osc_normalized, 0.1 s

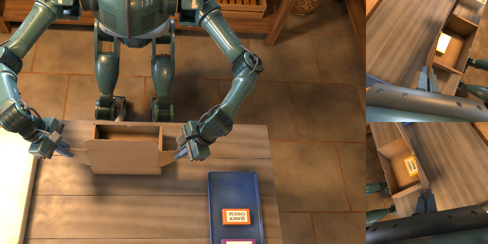R 587 -159 167, 13 49 -86, 98 -22 2, 2. L 587 173 168, 12 -47 -87, -97 -23 -2, 2. Base. Camera 958 92 1176, -43 9 -90, 1 100 9

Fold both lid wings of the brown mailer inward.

[-0.031, 0.012, -0.002, 0.006, -0.016, -0.111, 0.94, -0.030, -0.011, -0.005, -0.003, -0.023, 0.111, 0.93, 0.000, 0.000, 0.000]
